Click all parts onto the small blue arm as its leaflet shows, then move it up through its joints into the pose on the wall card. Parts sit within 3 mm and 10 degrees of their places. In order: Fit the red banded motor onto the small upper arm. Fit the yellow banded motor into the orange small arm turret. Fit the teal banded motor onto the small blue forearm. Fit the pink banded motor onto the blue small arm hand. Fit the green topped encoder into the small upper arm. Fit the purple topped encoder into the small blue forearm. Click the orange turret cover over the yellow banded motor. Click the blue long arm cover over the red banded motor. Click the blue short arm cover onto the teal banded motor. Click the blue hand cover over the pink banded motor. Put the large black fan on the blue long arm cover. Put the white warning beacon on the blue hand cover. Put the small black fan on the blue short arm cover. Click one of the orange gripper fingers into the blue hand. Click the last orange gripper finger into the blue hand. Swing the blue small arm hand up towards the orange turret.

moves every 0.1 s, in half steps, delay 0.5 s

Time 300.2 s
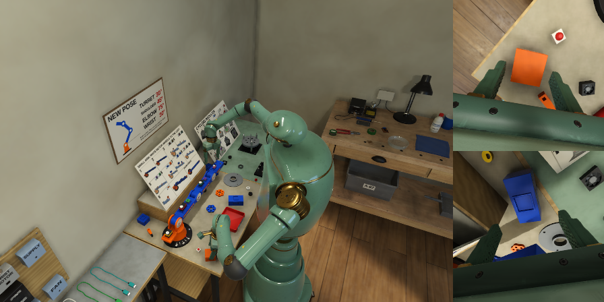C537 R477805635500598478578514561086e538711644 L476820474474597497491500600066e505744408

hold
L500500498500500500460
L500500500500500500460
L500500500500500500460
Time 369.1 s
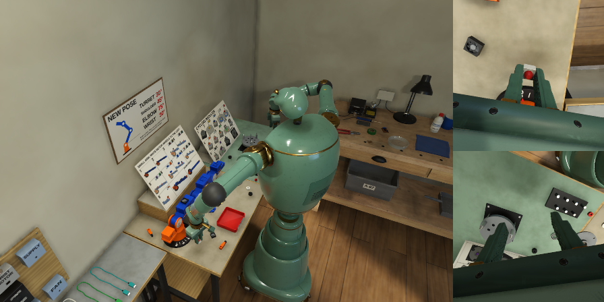C537 R576771667499600500512500401065e645693662 L461809490499600500429499430017e487697455

L471430602500534500500e449518534
L487444614500532500500e435530547
L502460625500532500500e426542559
L516476627502530500500
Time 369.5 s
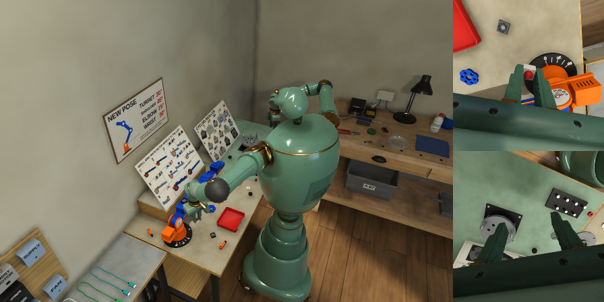C537 R576771667499600500512500401065e645693662 L457788507500600500413500451017e488692456

L530488625502530500500
L544496622500532500500
L555500619500534500500
L567502613502534500500
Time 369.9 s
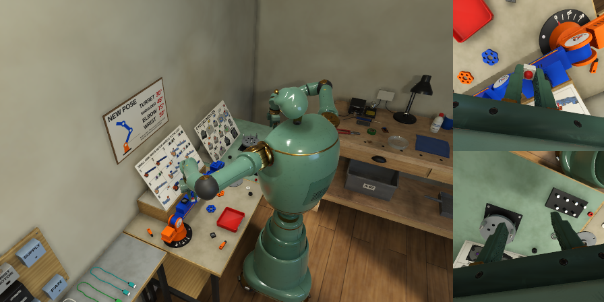C537 R576771667499600500512500401065e645693662 L454775531500600499404499473017e475698465

L576506604502536500500
L568512605500538502500
L547518614500538502500e484544631
L529520619502536500500
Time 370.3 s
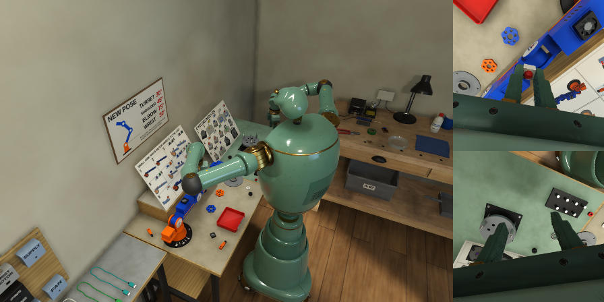C537 R576771667499600500512500401065e645693662 L463774557500600499400500497017e460712486

L521520618502534500500
L517518601502530500500
L512514575502522502500
L507508544502512502500
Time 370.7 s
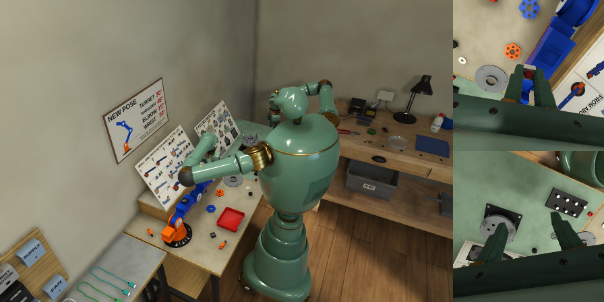C537 R576771667499600500512500401065e645693662 L477777581499600499403500524017e455723513

L502504516
hold
hold
hold
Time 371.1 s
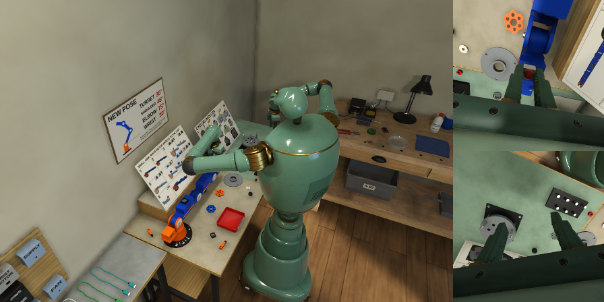C537 R576771668499600500512500401065e645693662 L481781603500600499411500545017e457729535

hold
L500510500502498498500
L500520502
L500518500502498498500
